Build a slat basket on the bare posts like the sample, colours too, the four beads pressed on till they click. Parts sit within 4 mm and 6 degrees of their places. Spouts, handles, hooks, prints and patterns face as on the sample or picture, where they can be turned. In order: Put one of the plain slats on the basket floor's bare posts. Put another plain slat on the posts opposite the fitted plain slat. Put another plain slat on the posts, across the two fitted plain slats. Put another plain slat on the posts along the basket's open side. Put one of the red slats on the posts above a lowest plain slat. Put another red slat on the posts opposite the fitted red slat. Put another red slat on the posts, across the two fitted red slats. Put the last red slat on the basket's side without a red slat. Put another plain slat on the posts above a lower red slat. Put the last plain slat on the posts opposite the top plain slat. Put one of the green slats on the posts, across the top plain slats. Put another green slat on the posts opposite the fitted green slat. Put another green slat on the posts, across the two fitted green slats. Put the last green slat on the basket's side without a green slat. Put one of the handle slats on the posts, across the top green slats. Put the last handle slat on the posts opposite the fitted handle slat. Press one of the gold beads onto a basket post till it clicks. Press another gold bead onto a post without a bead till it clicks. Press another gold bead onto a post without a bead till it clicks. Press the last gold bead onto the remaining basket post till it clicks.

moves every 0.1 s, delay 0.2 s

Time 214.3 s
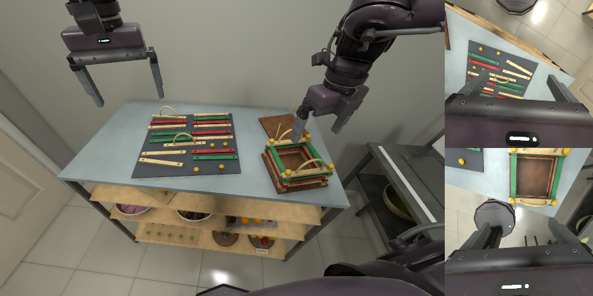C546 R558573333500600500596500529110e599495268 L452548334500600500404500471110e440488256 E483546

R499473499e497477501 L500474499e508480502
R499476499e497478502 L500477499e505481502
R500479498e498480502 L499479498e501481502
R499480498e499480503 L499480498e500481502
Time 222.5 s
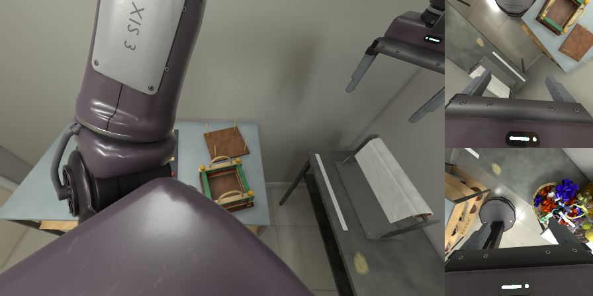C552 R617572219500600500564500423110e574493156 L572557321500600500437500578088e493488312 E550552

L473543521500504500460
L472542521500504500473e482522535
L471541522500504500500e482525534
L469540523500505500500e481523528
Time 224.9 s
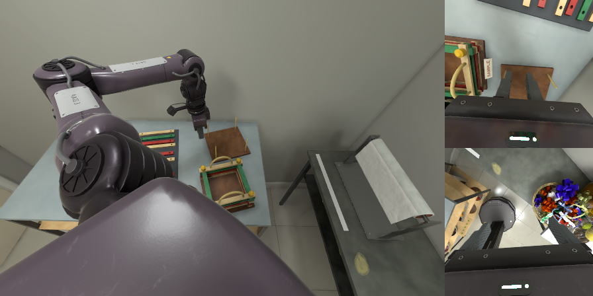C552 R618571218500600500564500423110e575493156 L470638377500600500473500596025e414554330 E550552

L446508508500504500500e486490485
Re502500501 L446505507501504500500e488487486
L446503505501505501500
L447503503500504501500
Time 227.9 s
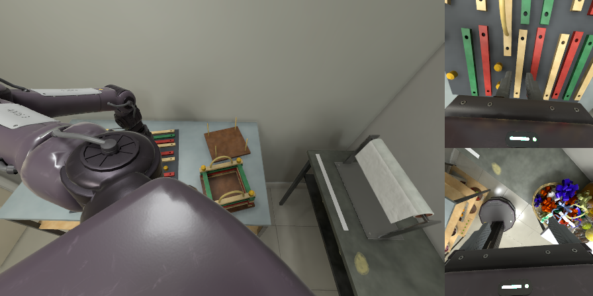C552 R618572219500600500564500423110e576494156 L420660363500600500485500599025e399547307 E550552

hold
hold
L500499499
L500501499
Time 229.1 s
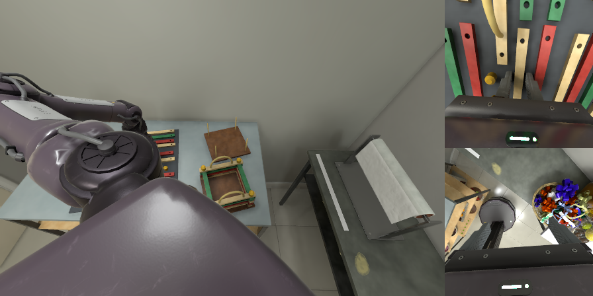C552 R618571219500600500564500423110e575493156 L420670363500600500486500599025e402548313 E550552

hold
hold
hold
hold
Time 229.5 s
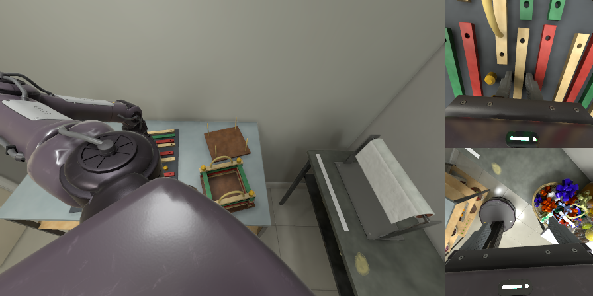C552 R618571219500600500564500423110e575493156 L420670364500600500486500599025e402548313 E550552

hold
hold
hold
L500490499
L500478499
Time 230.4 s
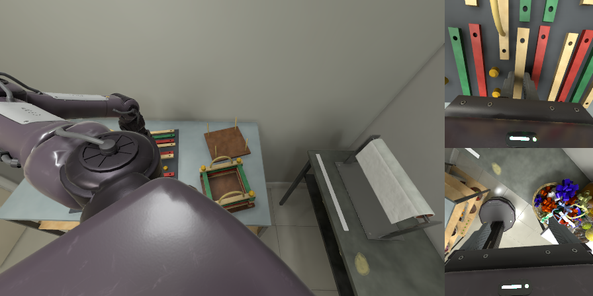C552 R618571218500600500564500423110e575493156 L420658363500600500486500599015e398545305 E550552

L520459507500510500500e503488504
L535473512499516500500e509487520
L544487514499518500500e515489531
L547496515500519500500e517496533
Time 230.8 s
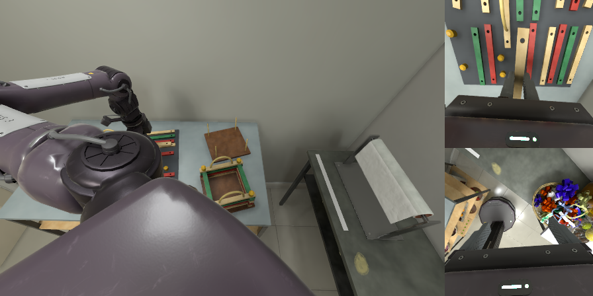C552 R618572219500600500564500423110e576493157 L426638366500600501498499600015e399540306 E550552

L547499515500519500500e517507533
L546498515500519499500
L545498515501519499500
L545499514501518500500
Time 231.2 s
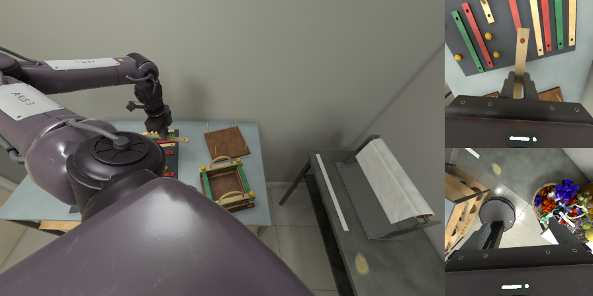C552 R618572219500600500564500423110e575493156 L446637373500600499527501596015e406541320 E550552

L546498514500518500500
L546498515500519500500
L546499515501519500500
L546499514501518500500
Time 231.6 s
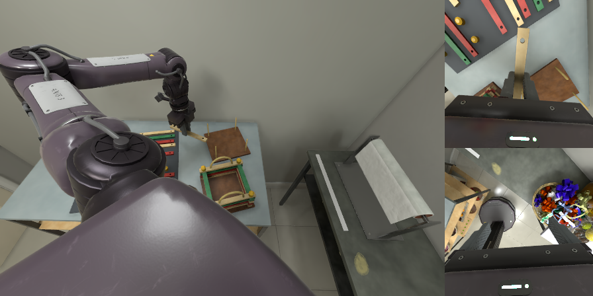C552 R618572218500600500564500423110e575494156 L467636380500600499553500585015e418548333 E550552

L546498514500518500500
L546498515500519500500e542511524
L546499515501519500500e543504521
L546500515501518500500e545498518
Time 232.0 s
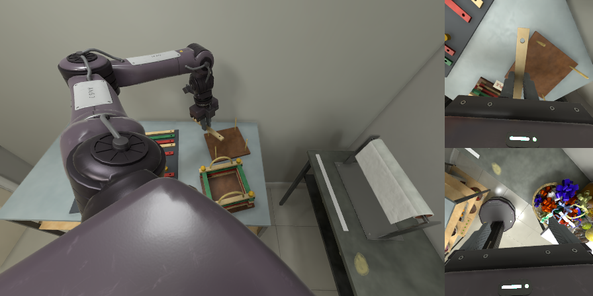C552 R618572218500600500564500423110e575494155 L488636387500600499575500566015e434554344 E550552

L546502514500518500500e550495516
L545504514501518500500e551493512
L541510513501515500500e552494509
L534515511501511500500e548497505
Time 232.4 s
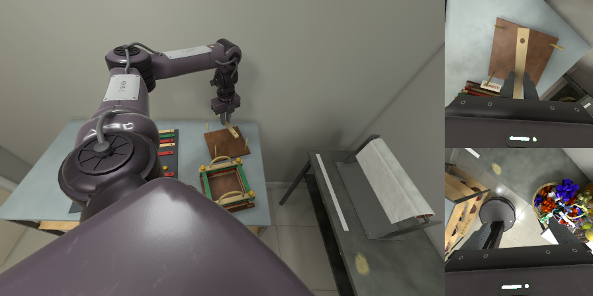C552 R618571218500600500564500423110e574493155 L508637394500600499591500542015e455551351 E550552

L520515506501506499500e530501502
L506513501
L499508499
hold
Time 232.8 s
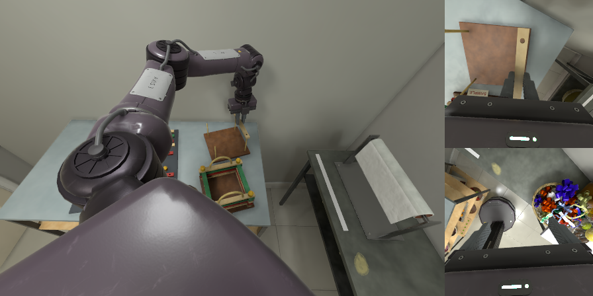C552 R618572218500600500564500423110e574494155 L520644399500600500596500528015e467552352 E550552

hold
hold
L501502499
L501504500499500501500
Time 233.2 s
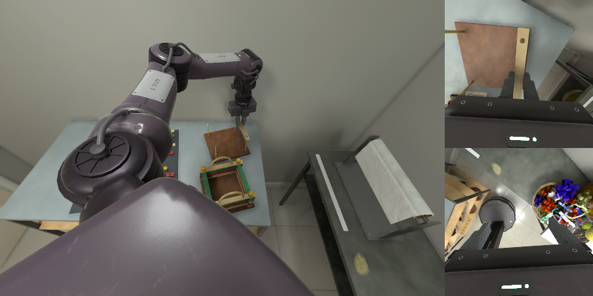C552 R618572218500600500564500423110e575494155 L521645399500600500596500529015e468552352 E550552

L500506499
L500509499
L499516499
L499523498
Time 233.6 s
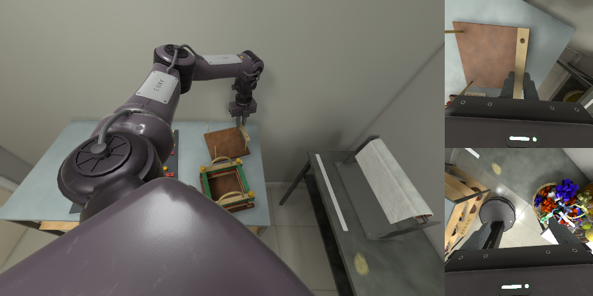C552 R618572218500600500564500423110e574494155 L521648399499600499596501529015e470554352 E550552

L500529498
L500533499
L500531499
L499524499
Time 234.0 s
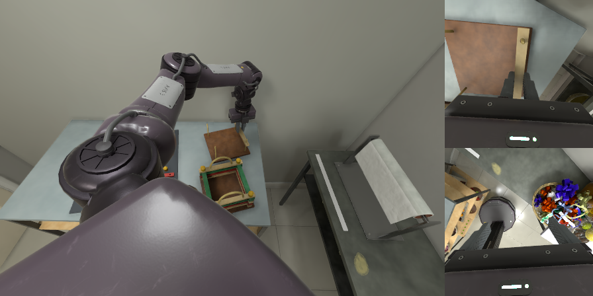C552 R618572218500600500564500423110e575494155 L521659399499600499596501529015e475561351 E550552

L499514499
L499507498
hold
hold
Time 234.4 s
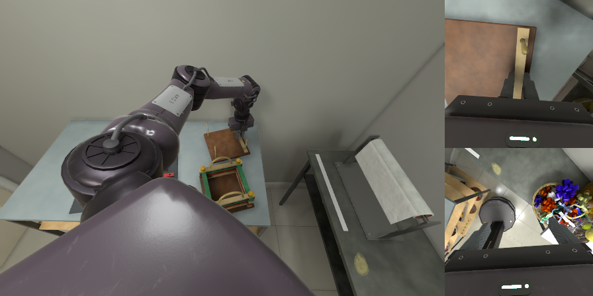C552 R618572218500600500564500423110e574494155 L521669399499600499596501529015e478565350 E550552

hold
L499500499500499500510
hold
L499500499500500500500
hold
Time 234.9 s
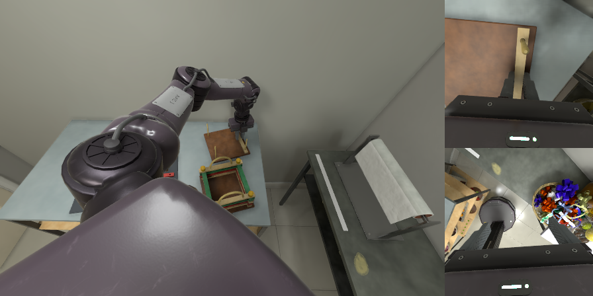C552 R618572218500600500564500423110e575494155 L521669399500600500596500529015e478565350 E550552

L499497499
L499489498
L498479498500498500500
L494468499500493500500
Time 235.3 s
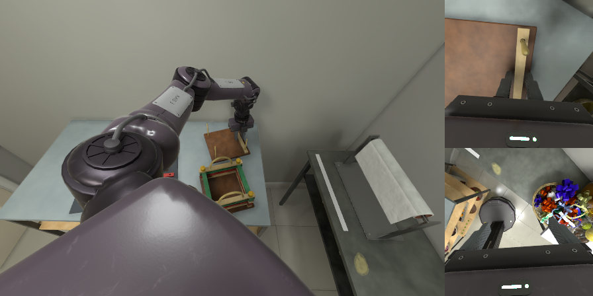C552 R618572218500600500564500423110e574494155 L521669399499600499596501529025e476564350 E550552

L489461500500487500500
L481464501500483500500
L474471501500481500500
L469478502500481500500
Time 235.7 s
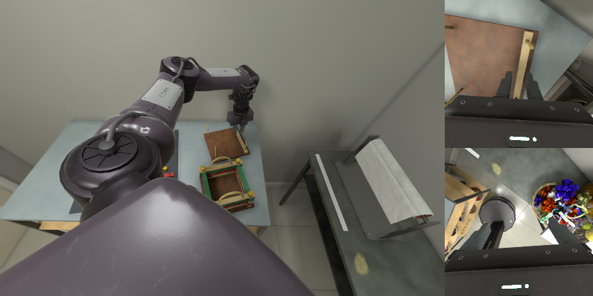C552 R618572218500600500564500423110e574494155 L518655400500600500591500542025e466557352 E550552

L466483502500481500500
L464488502500481500500
L463490503500481500500
L462493503499481500500
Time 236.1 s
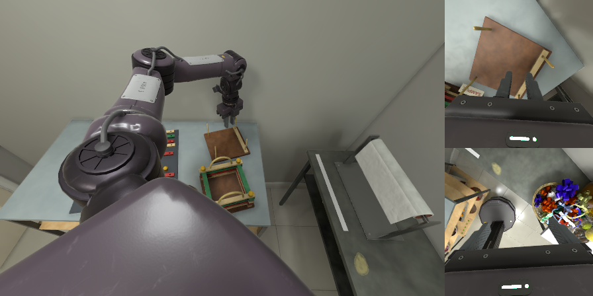C552 R618572218500600500564500423110e575494155 L504646401500600500574500567025e453554350 E550552

L462495503499481500500
L462497503500482500500
L462499502500482500500
L462499502500481500500
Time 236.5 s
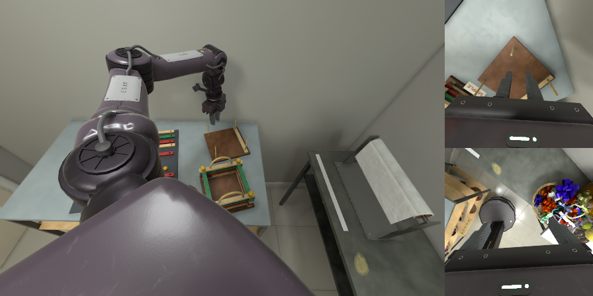C552 R618572218500600500564500423110e575494155 L487643403500600499551501586025e442553347 E550552

L462499503500481500500
L462500503500481500500
L462501503500481501500
L462501502500482500500
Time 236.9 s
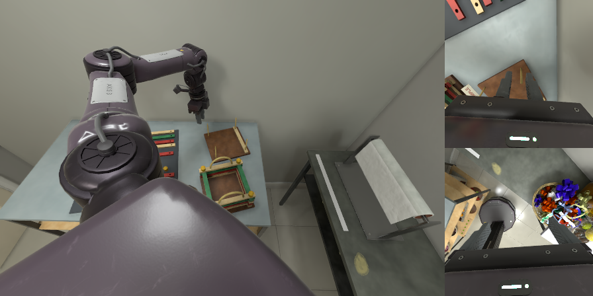C552 R618572218500600500564500423110e575494155 L470644405501600499524501597025e433553344 E550552

L463501502501482500500
L462504503501484500500
L465506503500487500500
L477509501500492500500
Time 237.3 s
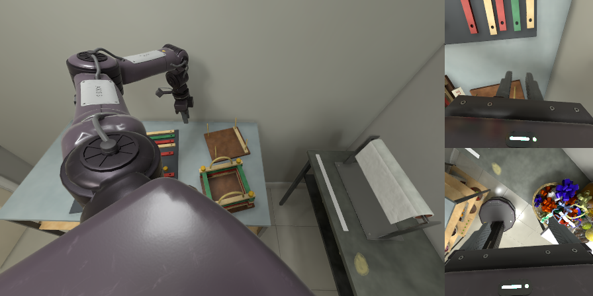C552 R618572218500600500564500423110e575494155 L453645406500600500496500600025e428552341 E550552

L491511500
L498507499
hold
hold
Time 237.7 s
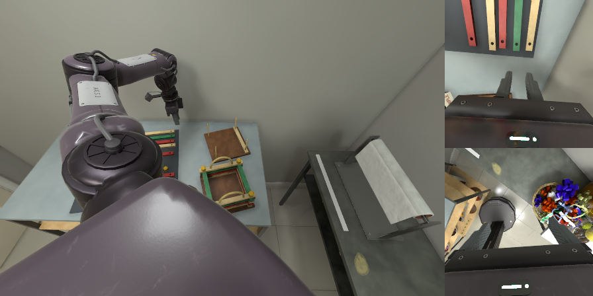C552 R618572218500600500564500423110e575494155 L445649407501600500486501599025e428553340 E550552

hold
B499501500
L500499498 B493506500
B483515500
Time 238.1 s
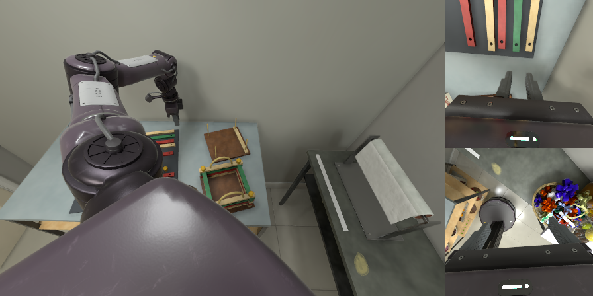C552 R618572218500600500564500423110e575494155 L445649407501600500486500599025e427553341 E550552

L497500498500500500500 B471526500
L493500499 B463533500
B460535501
B463533501
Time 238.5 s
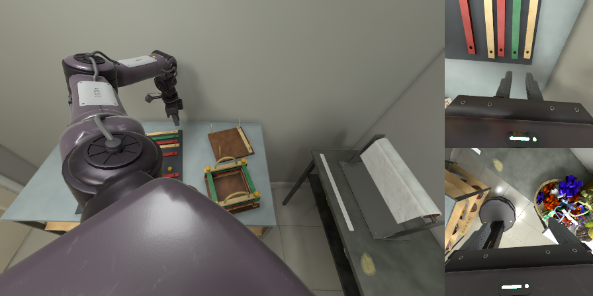C552 R617573218499600500564501423110e568494154 L443649407500600500487500599025e421553340 E550552

B469528500
B479519500
B492507500
hold
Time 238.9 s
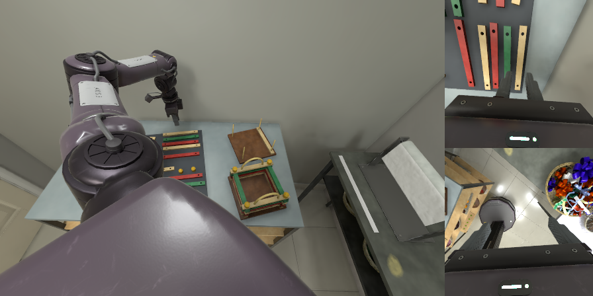C552 R619571218501600500564500423110e577494155 L446650407501600500486501599025e430553341 E550552

hold
hold
hold
hold
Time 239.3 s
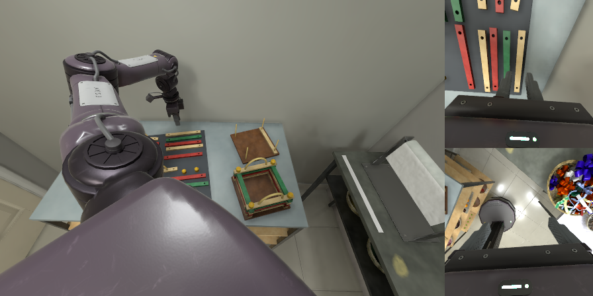C552 R619573218499600500564501423110e574494156 L445649407500600500487500599025e427553341 E550552

hold
hold
hold
hold
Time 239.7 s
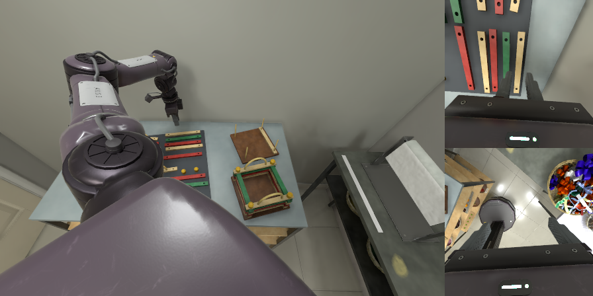C552 R618572218500600500564500423110e576494155 L445650407501600500486501599025e428553340 E550552

L500511498
L498524498
L498525499
L499520499
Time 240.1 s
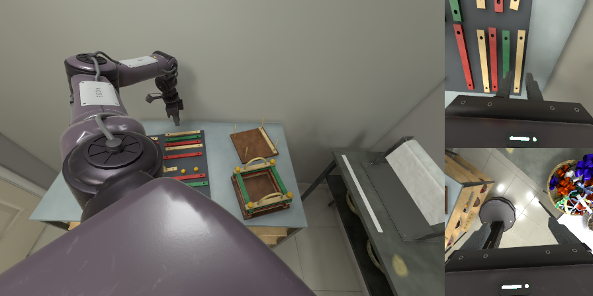C552 R618572218500600500564500423110e575494155 L445653407500600499486501599025e429555342 E550552

L501514499
L500508498
L500503498
hold
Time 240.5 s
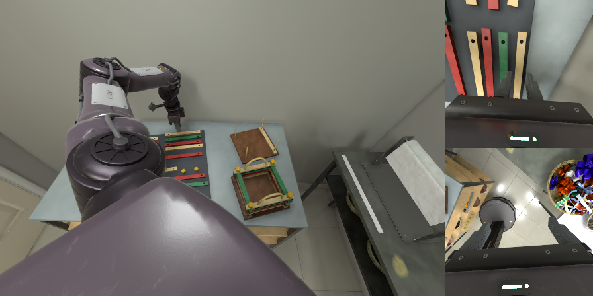C552 R618572218500600500564500423110e575494155 L445662407500600499486501599025e432557342 E550552

hold
hold
L502508499
L504517500
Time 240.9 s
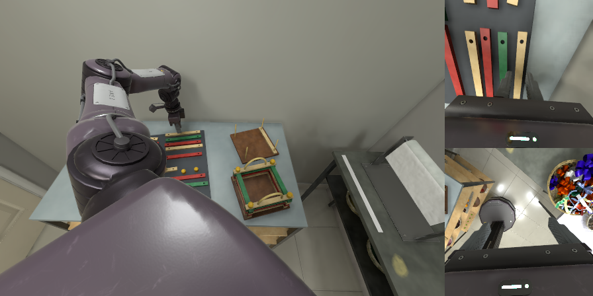C552 R618572218500600500564500423110e575494155 L445662407500600500486500599025e432557343 E550552

L503517500501499500500
L501513499
L500507498
hold
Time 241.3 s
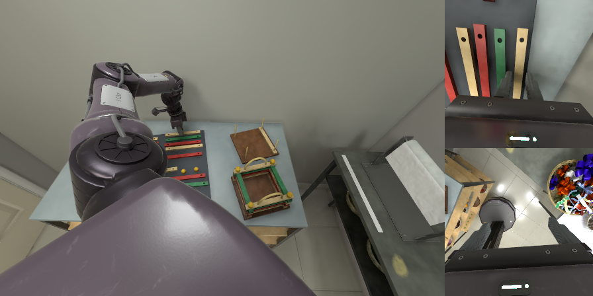C552 R618572218500600500564500423110e575494155 L446669408500600500486500599025e435560344 E550552

hold
L499498499500500500474
hold
hold
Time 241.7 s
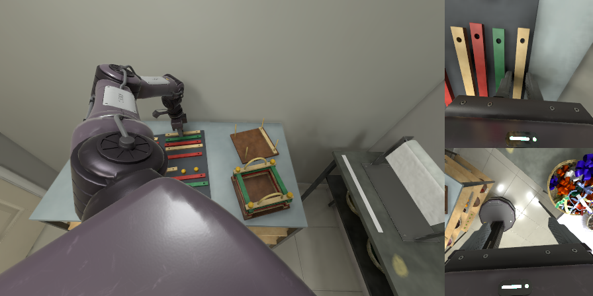C552 R618572218500600500564500423110e575494155 L446670407500600500486500599025e436561344 E550552

L500499498
hold
hold
hold
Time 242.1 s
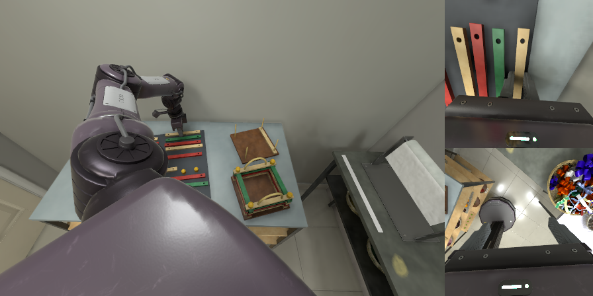C552 R618572218500600500564500423110e575494155 L446670407500600500486500599015e435561344 E550552

hold
L500490499
L500479499
L500464498
L500452498500501500500
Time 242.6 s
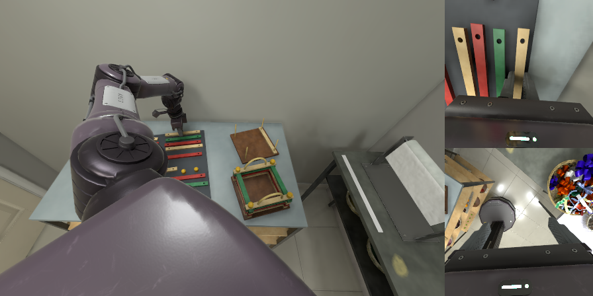C552 R618572218500600500564500423110e575494155 L446668407500600500486500599015e433559343 E550552

L502447498500502500500
L506449497500505500500
L515460494499511500500
L524473492499516500500
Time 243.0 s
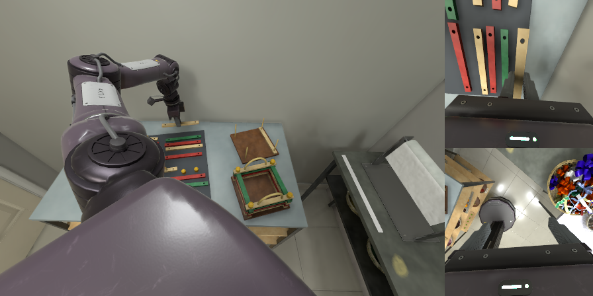C552 R618572218500600500564500423110e575494155 L446647408500600501488499599015e426552340 E550552

L531483491500518501500
L534489490500518500500
L534494489500518500500
L535497489500518500500
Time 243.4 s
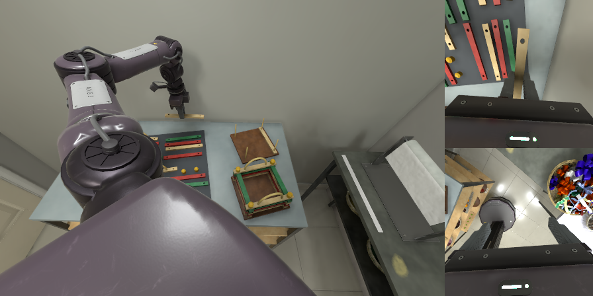C552 R618572218500600500564500423110e575494155 L458636404500600500512500599015e427551340 E550552

L535498489500518500500
L534499489500518499500
L534499489500518499500
L535499489500519500500e517499510
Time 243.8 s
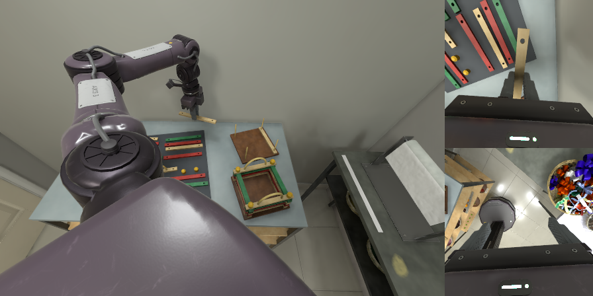C552 R618572218500600500564500423110e575494155 L473635400500600500540500592015e431552343 E550552

L535499490500518500500
L535498490500518500500
L534499489500518500500
L534499489500518500500e522497508
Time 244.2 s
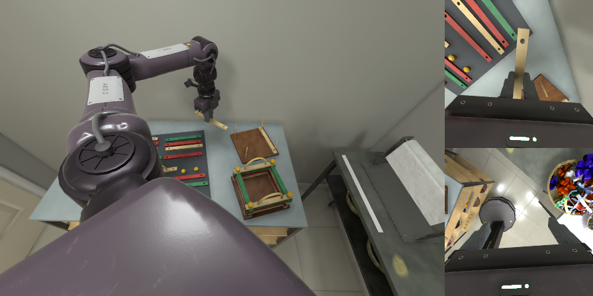C552 R618572218500600500564500423110e575494155 L489635396500600500564500577015e439552346 E550552

Re501499502 L534499489500518499500e524492508
Re501499503 L534499489501518499500e525491507
Re501499503 L534501489501518500500e528491507
L533504490500518500500e530491506
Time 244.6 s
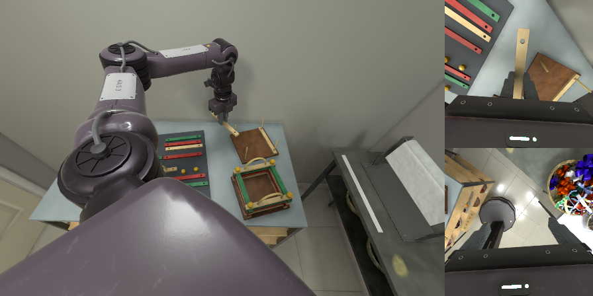C552 R618572218500600500564500423110e575494155 L504636392500600500583500556015e448550349 E550552

L530512491500516500500e529497505
L524518492500512500500
L513518495500507500500
L504514498
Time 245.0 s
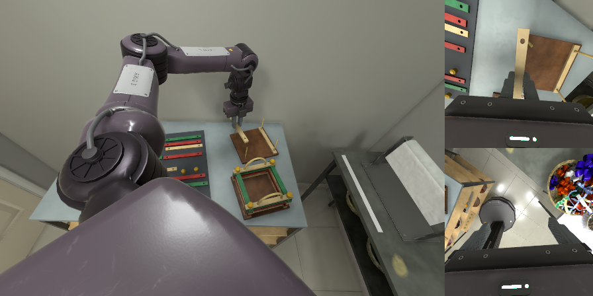C552 R618572218500600500564500423110e574493155 L518639388500600500594500533015e459548352 E550552

L499507499
hold
hold
hold
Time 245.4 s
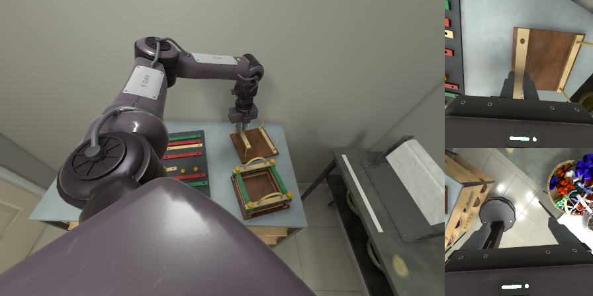C552 R618571218500600500564500423110e574493155 L520645387500600500596500529015e461549352 E550552

L500503499
L499507499
L499508499
L499509499
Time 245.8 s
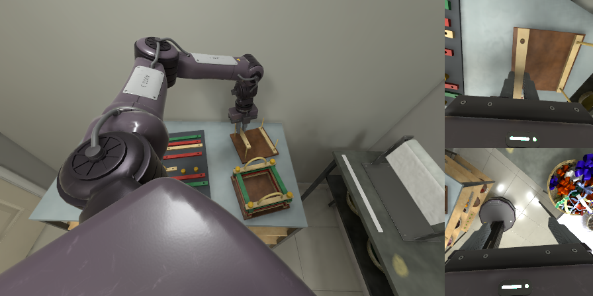C552 R618572218500600500564500423110e574493155 L520646388500600500596500529015e461550352 E550552

L499515499
L499522499
L499529499
L500533499501500499500
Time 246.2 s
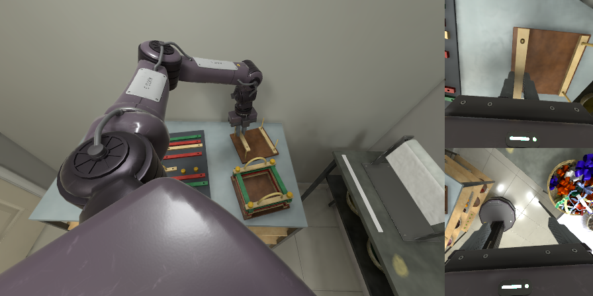C552 R618572218500600500564500423110e574493155 L520652388500600500596500529015e463553352 E550552

L500531499
L499524499
L499514499500500500500
L499507499500500500510
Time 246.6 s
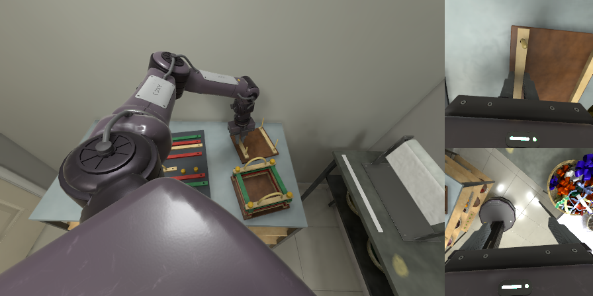C552 R618572218500600500564500423110e574493155 L520666388500600500596500529015e467559351 E550552

hold
hold
hold
hold
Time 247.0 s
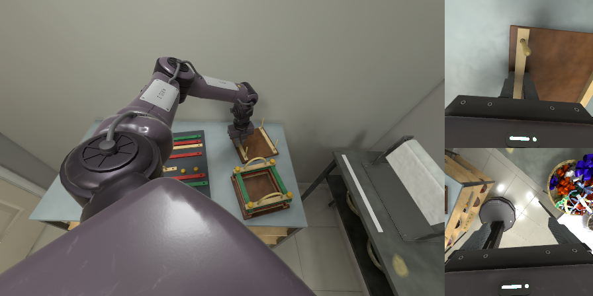C552 R618572218500600500564500423110e574493155 L520669388501600500596499529025e468560351 E550552

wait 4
L499499499
hold
L499499499
hold
hold
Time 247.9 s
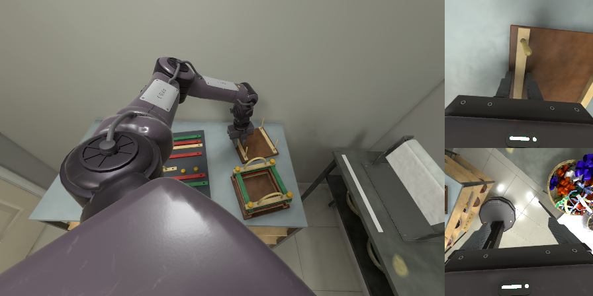C552 R618572218500600500564500423110e574493155 L520669388501600500596499529025e467560351 E550552

L499490499
L498479499500499500500
L492470499500493500500e488484501
L484467498500486500500
L477471498500482500500
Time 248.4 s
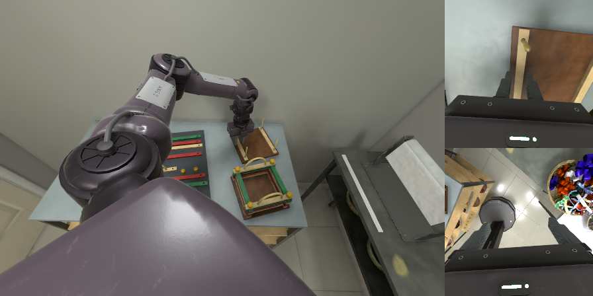C552 R618572218500600500564500423110e574493155 L518662387500600500594500533025e463556352 E550552

L472478497500482500500
L469483498500482500500
L467487497500481500496
L468489497500481500500
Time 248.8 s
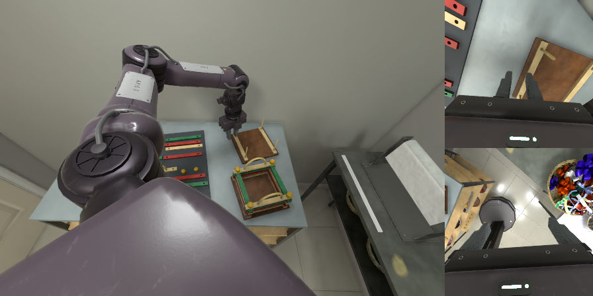C552 R618572218500600500564500423110e575494155 L507651387501600501581499558025e449552350 E550552

L467490497499481501500
L466491497499482500500
L466493497500482500500
L465494497500481500500
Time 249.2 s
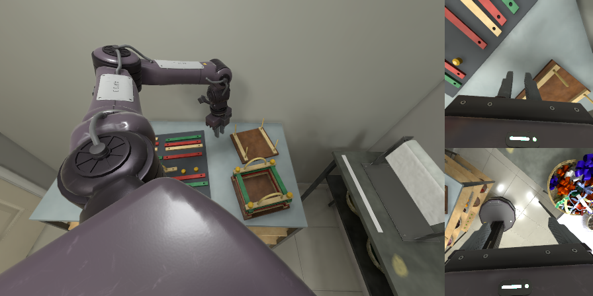C552 R618572218500600500564500423110e575494155 L492647386501600500561500579021e436552345 E550552

L466494497500481500500
L466495497500482500500
L466495497500482501500
L465496497500482501500
